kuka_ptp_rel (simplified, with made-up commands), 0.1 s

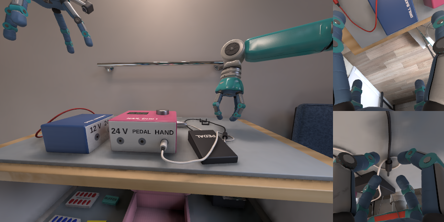R joints 84 71 -73 93 112 -89 -145, 469 -303 68, -19 17 -97, -98 -10 17, 37, tips 0 -25 123, 25 0 123, 0 25 123, -25 0 123. L joints 124 50 -90 75 -58 98 -39, 502 162 272, 0 0 -100, 0 -100 0, 126, tips 0 73 123, 73 0 123, 0 -73 123, -73 0 123. Torso joints 316. Base. Camera 169 -23 159, 95 -24 -19, -24 -97 0

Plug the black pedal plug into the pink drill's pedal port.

R: PTP_REL {A1 -0.64, A2 0.20, A3 -0.06, A4 1.42, A5 -0.27, A6 0.96, A7 1.21}
R: GRIP(30.4)
R: SET_thumb({thumb_x 0.0, thumb_y 4.9, thumb_z 0.0})
R: SET_index({index_x -4.6, index_y 0.0, index_z -0.8})
R: SET_middle({middle_x 0.0, middle_y -3.9, middle_z 0.0})
R: SET_ring({ring_x 4.0, ring_y 0.0, ring_z 0.1})
